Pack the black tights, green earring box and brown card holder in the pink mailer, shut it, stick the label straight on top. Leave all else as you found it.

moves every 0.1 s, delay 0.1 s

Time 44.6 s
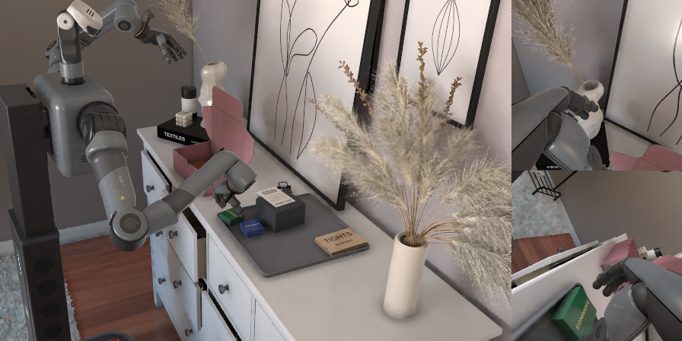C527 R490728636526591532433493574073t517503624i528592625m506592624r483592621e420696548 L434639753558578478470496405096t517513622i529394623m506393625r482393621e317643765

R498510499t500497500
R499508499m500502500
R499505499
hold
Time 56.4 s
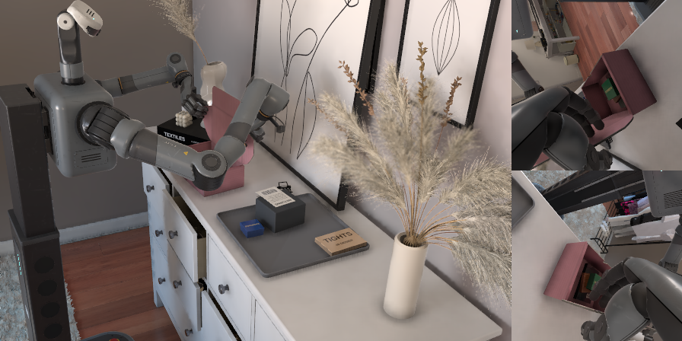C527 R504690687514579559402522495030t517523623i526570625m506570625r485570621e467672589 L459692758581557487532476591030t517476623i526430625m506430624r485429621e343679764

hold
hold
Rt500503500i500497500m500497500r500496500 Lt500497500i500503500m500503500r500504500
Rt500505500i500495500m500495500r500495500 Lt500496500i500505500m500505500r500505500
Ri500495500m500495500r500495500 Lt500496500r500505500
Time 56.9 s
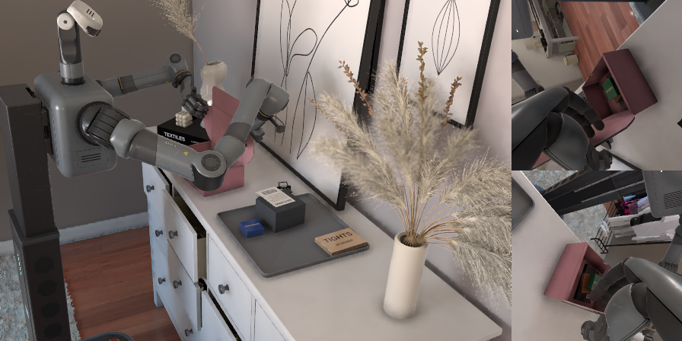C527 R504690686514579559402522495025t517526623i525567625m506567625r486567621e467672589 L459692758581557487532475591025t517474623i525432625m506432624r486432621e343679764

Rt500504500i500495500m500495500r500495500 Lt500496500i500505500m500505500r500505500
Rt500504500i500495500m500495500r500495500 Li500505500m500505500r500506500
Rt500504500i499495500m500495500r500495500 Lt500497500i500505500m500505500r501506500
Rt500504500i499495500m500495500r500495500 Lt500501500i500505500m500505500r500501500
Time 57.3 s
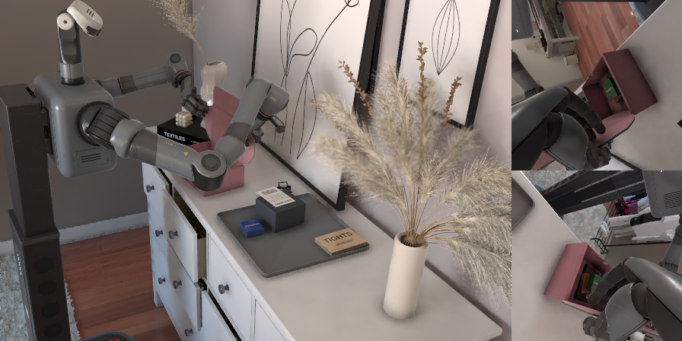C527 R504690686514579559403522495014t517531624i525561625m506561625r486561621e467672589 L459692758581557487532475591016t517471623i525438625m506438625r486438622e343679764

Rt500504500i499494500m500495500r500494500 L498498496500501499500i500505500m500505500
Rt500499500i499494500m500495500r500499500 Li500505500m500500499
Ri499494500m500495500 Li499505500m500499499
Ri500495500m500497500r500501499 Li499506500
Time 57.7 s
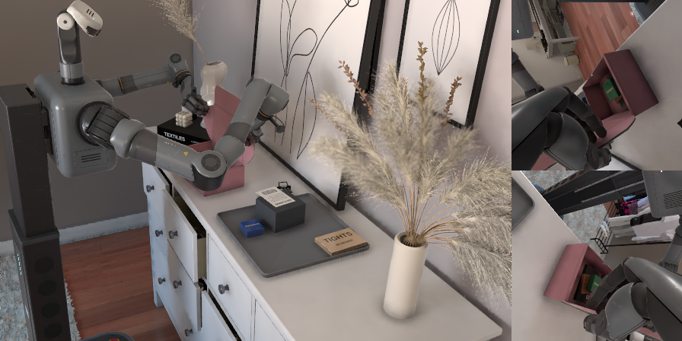C527 R504690686514579559403522495008t517531624i524555625m506556625r486559622e467672589 L459692758581557486532476591014t517473623i524444625m506440624r486437621e344679764

Rt500508498i500498498m500499499r500498499 Lt500497499i500501499m500501500r500501499
Rt501514497i500496498 Lt500492498i500503498m500503499r500502499
Rt502516496i500496497m500497498 Lt501487497i500505497m500504499
R490496501501499499500t501512497i500495498 L497498495500500499500t501488497m500504499
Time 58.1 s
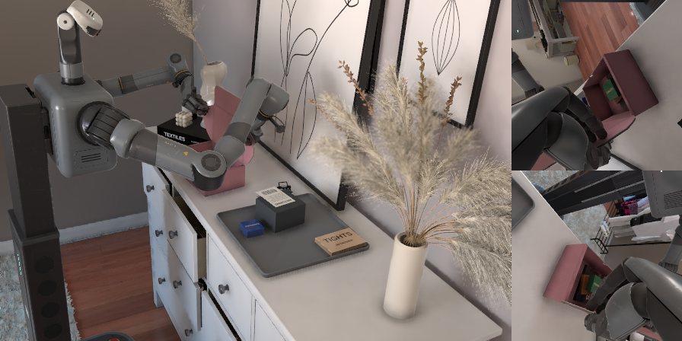C527 R504690686514579559403522495003t517536623i524552624m506557625r486559621e467672589 L459691758581557486532476591008t517468622i524446624m506441624r486439621e344679764

R488496500500503501500i499493497m500494497r500498499 L495498492499497502500i500506498m500504499
R485496499500507504500r500497499 L492498490498493506500t500493498i499507497
R482496497499511506500 L490498488496490509500t500494499m500504499
R480496497498513507500i500495498r500498499 L490498487495488511500
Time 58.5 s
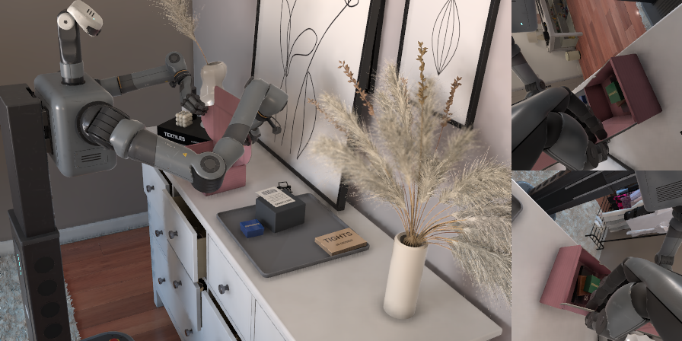C527 R502690685516582556401514507001t517536623i524551623m506556624r486558621e466673586 L456691756576564492526481595004t517466622i524448623m506443624r486439620e341678764

R480497498498514508500 L491498486494487511500t500493499i500504499
R481497499499515508500 L492498486493487510500t500491498m500503499
R482497500500515508500e502502512 L494498486491487509500
R483498501501515509500t502511497m500496499e502502512 L496498486490488508500t500491497i500504499m500503499
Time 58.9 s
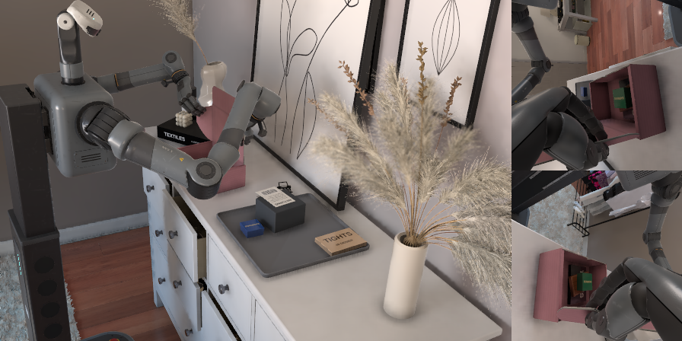C527 R496690685517586549404502530000t517536623i524550623m506554624r486558620e464675581 L453691751565576499509494599001t517465623i524450623m506445623r486439620e339676765

R484498502502515509500r500499500 L498499487490488507500
R485499503502515509500t501510497i500495498 L499499487489487507500i500505499
R486500504503515509500 L499499487489487506500t500492498
R487500505503516509500i499494498 L500500488489487504500
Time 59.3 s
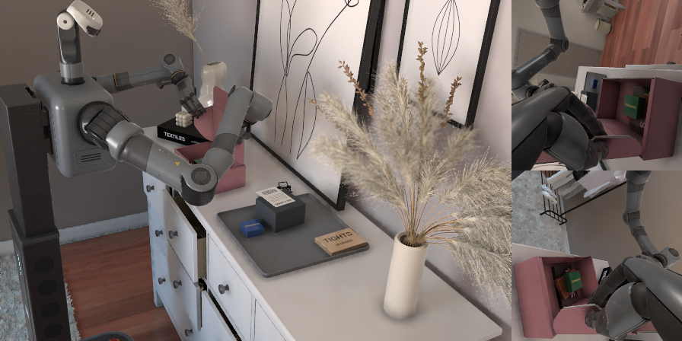C527 R491690687516587547415488551000t517537623i524552624m506553624r487557620e461678576 L453691745556583499490508599000t517464622i524450624m506447623r486439620e338676765

R488501505504516508500 L500501489488486503500t500493498m500501500
R488502505505516507500 L500501489488486502500t500494498i500504498
R488503504506515506500i499492497m500498499 L500503489489487500500t500493498i500505498
R487505502507514504500 L498505488491488497500t500492498i500506498
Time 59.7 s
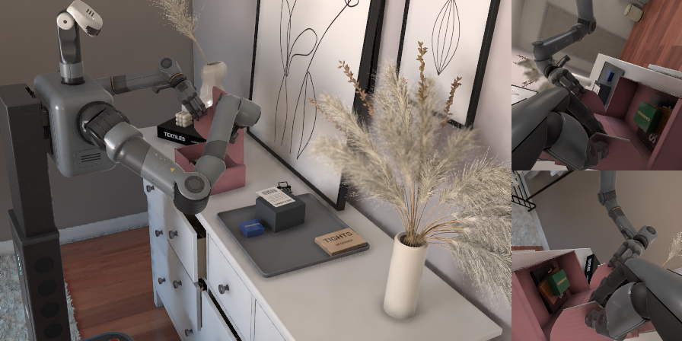C527 R486690690518585549430476568000t517537623i524552624m506553624r487557620e456682570 L454692740553585496470524592000t517464622i524449624m506447623r486439620e335679764

R485509498509511500500 L492509488496491494500t500493498e506520491
R483513493509507495500 L487513488501494491500t500492498i499507497
R482517489509503491500 L483517489504497488500
R483520488509501488500 L482520490507499487500
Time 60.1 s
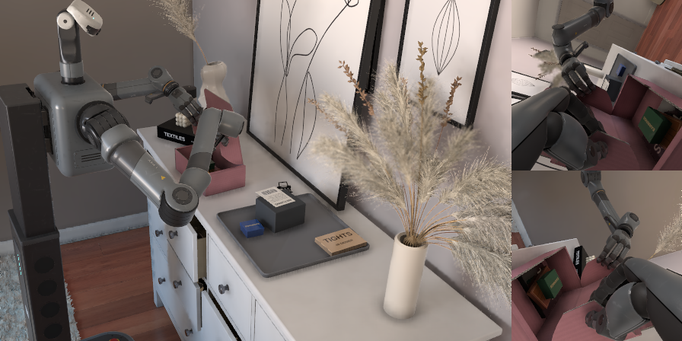C527 R479694689529577557436471571000t517537623i524553625m506553624r487557620e446687561 L450696734563578500465529589000t516464622i524449625m506447623r486439620e324685759

R484523488509500487500 L482523490508500487500t501493498
R486525488508499487500 L483525491509501488500
R488527488507499487500 L484527493510501488500
R489528489507498487500 L486527495511501489500
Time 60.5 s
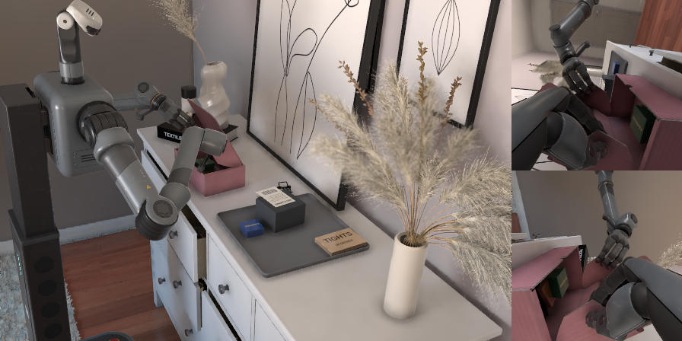C527 R473703685542563565431476568000t517537623i524553625m506553624r487557620e433691552 L444704731577564508470524592000t516463622i524448625m506447623r486439620e311692749

R492525491505498487500t501508497i499490495m500499499 L488525496510502491500
R494520493503499490500 L491520497508502493500
R497513495501500494500 L494513498505501496500
hold
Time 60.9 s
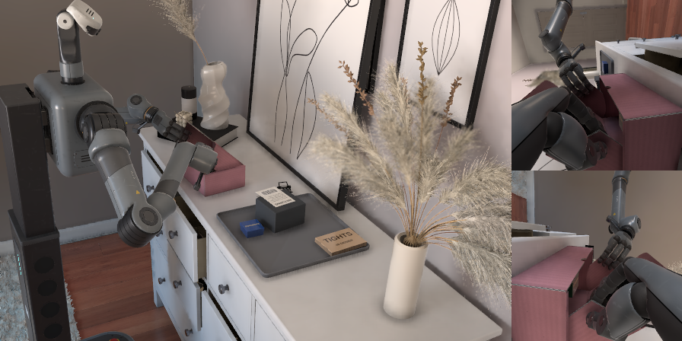C527 R471710683550552569427483566000t516537622i524552624m506553623r487557620e426693549 L442711730584553513474516595000t516463622i524449625m506447623r486439620e305697741

hold
Rt502508498i499491497m500499500
R499502498500500500500t501504499i500496498 Lt503493498i499508497
R498502498501500499500t500499500i500500499m500500499
R498502497502500499500i500501500m500501500r500501500
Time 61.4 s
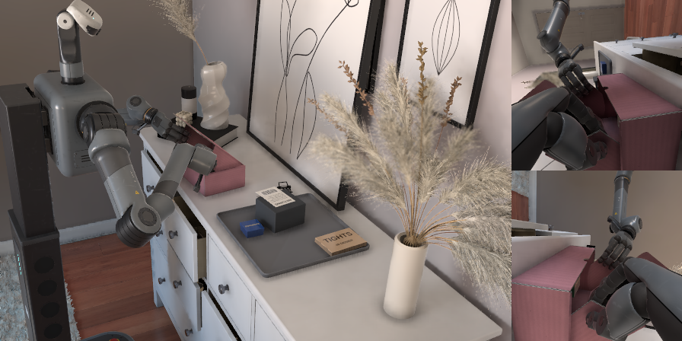C527 R471710683550551569426484566000t516536622i524553624m506553624r487557620e425693549 L442711730584553513474516595000t516463622i524449625m506447623r486439620e305697741

R498502497502500498500t500498500i500502500m500502500r500502500
R499502497502501498500i500502500m500503500r500503500
R498502496501500499500t500497500i500503500m500504500r500504500
R493501492500493500500t500490500i501512500m500512500r499509500
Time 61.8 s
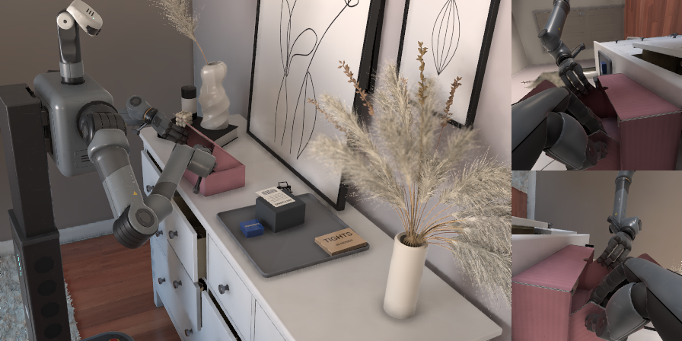C527 R471710682551549571426483565006t516533623i524555624m506556623r486560620e424693548 L441711730584553513475516595000t516464622i524449625m506447623r486439620e305697741

R487499488498486501500t500482500i502517500m500517501r499513501
R484496483497481502500t501477500i502520501r499517501
R483495479497479503500t501480501i502520501m500519501r498519500
R492495474496488509500t500483500i502519500m500519500r499515501
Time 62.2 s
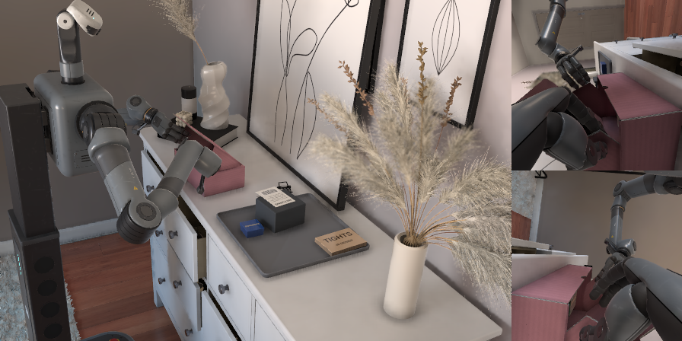C527 R464709677531553579412484545050t517510623i526577625m506575624r485578621e427688546 L441711730584553513475516595000t516463622i524449625m506447623r486439620e305697741

R504496470494499516500t500485500i502518500m500521500r498517500
R513497468492507520500t500485499i502517500m500519500r498518500
R517497470490511522500t500486498i501512500m500516500r498517499
R519494477490511525500t500492499e526494512
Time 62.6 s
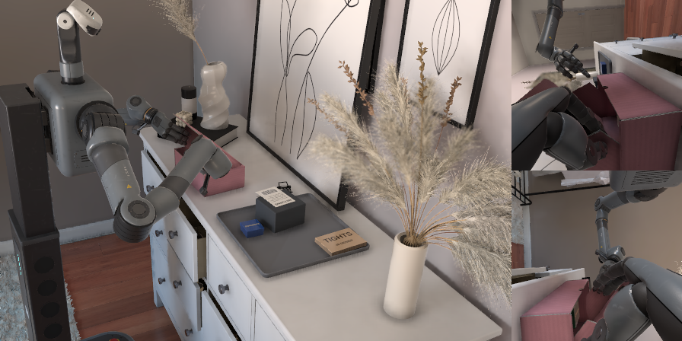C527 R467707665518568571422465553092t517492623i528600625m506600625r483601621e424684542 L441711730584553513475516595000t516463622i524449625m506447623r486439620e305697741

R519490484490511526500t500497500i500504499
R519487491490510527500
R519486495490509528500
R519485498490509527500 Lt504493498i499509496
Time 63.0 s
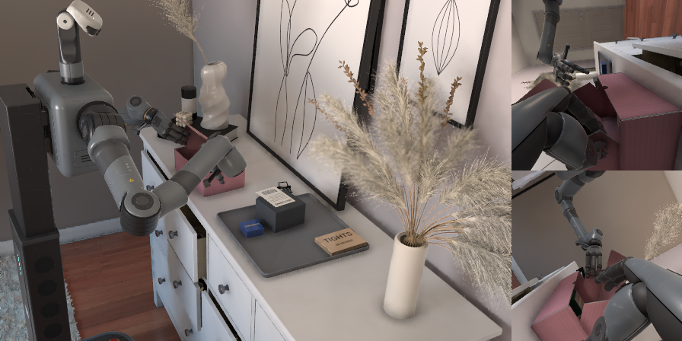C527 R475702661497580560450447568096t517489622i529604624m506605625r482605621e431678543 L441711730584553513475516595000t516463622i524449625m506447623r486439620e305697741

R518484500489509527500i500501500 Lt504492498i499510496m500502500
R518484502489509527500e541494532
R518484504489510526500e540494534
R517485507488510526500e539498538
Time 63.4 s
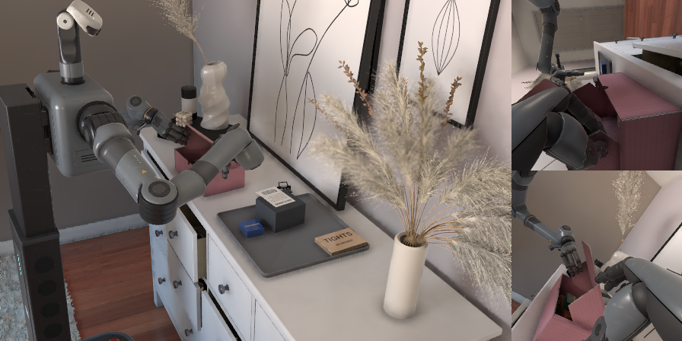C527 R483695663470582549483445582096t517489622i529604624m506605625r482605621e442672547 L442711730584553513475516595000t517464622i524449625m506447624r486439620e305697741

R516486511487510526500e538501541
R516486515487510525500e538502545
R515487518486510524500e536503547
R513489522485511524500e534503549
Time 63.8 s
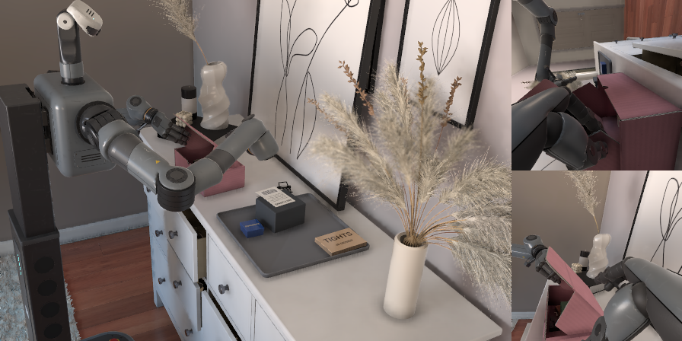C527 R489690670444573539514462591096t517489622i529604624m506605625r482605621e452667555 L442711730584553513475516595000t517464622i524449625m506447624r486439620e305697741

R510492526485512524500
R505496530485512522500
R500500534484512521500
R495505539483513520500
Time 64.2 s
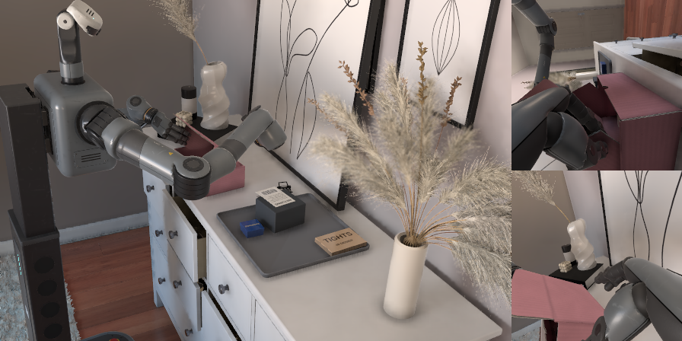C527 R492688683426558535538493592096t517489622i529604624m506605625r482605621e460665566 L442711730584553513475516595000t517464622i524449625m506447624r486439620e305697741

R491509542483514519500
R488512543483514518500
R485515543483514516500e517503558
R480518543484514515500e515502559
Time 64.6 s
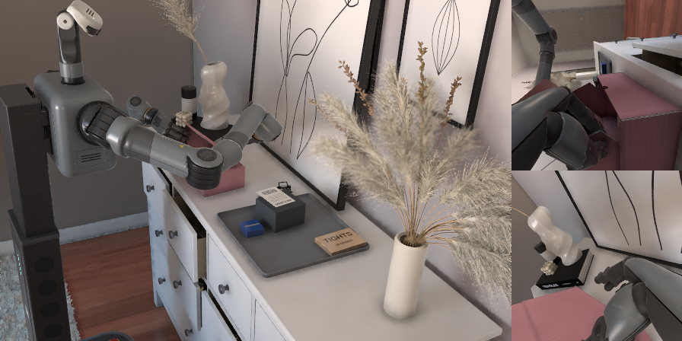C527 R489693702418544538553529580096t517489622i529604624m506605625r482605621e467663579 L442711730584553513475516595000t517464622i524449625m506447624r486439620e305697741

R477520542485514513500
R475520537486512510500
R475518529489510507500
R475514517494506503500
